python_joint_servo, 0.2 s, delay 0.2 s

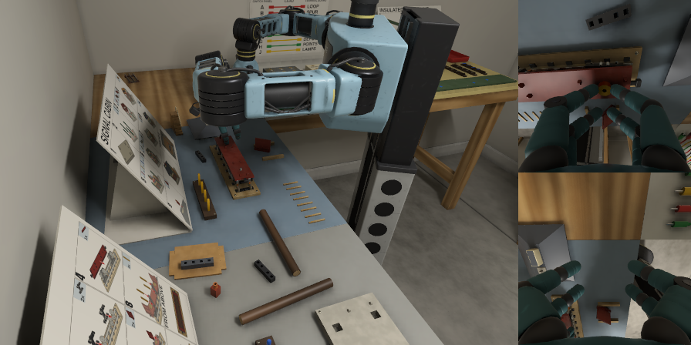R joints 79 58 -79 130 -94 95 44, 364 -178 100, 0 0 -100, -89 -46 0, 57, tips 19 -37 119, 19 36 119, -19 36 119, -19 -36 119. L joints 91 30 -98 107 -77 81 7, 370 44 69, -23 -9 -97, 38 -92 -1, 14, tips 19 15 131, 19 -15 131, -19 -10 129, -19 11 129. Torso joints 685. Base. Camera 192 947 588, 8 -81 -58, -99 -13 4
right.servo_j([1.373, 1.018, -1.371, 2.272, -1.635, 1.661, 0.763])
right.gripper.move(0.057)
right.move_thumb(0.019, -0.037, 0.119)
right.move_index(0.019, 0.036, 0.119)
right.move_middle(-0.019, 0.036, 0.119)
right.move_ring(-0.019, -0.036, 0.119)
left.servo_j([1.596, 0.531, -1.719, 1.872, -1.347, 1.407, 0.125])
left.gripper.move(0.014)
left.move_thumb(0.019, 0.015, 0.131)
left.move_index(0.019, -0.015, 0.131)
left.move_middle(-0.019, -0.010, 0.129)
left.move_ring(-0.019, 0.011, 0.129)
torso.move(0.685)
base.move(0.000, 0.000, 0.000)

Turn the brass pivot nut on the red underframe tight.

right.servo_j([1.376, 1.018, -1.368, 2.273, -1.630, 1.664, 0.763])
right.move_thumb(0.019, -0.036, 0.119)
right.move_index(0.019, 0.037, 0.119)
right.move_middle(-0.019, 0.037, 0.119)
right.move_ring(-0.019, -0.037, 0.119)
left.servo_j([1.609, 0.410, -1.725, 1.815, -1.413, 1.618, -0.870])
left.gripper.move(0.000)
left.move_thumb(0.019, 0.010, 0.130)
left.move_index(0.019, -0.007, 0.129)
left.move_middle(-0.019, -0.007, 0.128)
left.move_ring(-0.019, 0.009, 0.128)
torso.move(0.683)
